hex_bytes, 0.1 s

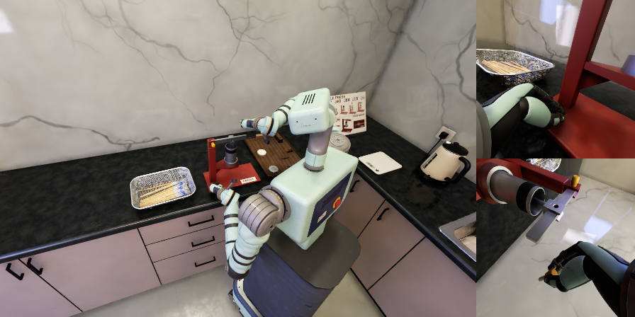R 78 592 991, 8 42 90, -100 0 9, 8, tips 13 29 104, 17 49 105, 3 51 105. L -66 890 836, 14 56 82, 98 1 -17, 0, tips 12 -35 104, 19 -42 105, 4 -41 103. Base. Camera 918, 3 64 77, 100 -5 0

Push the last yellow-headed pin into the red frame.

81789270575D7467CCFFF800800800800800800800800800800800800800800800FFF800800800800800800800800800800800800
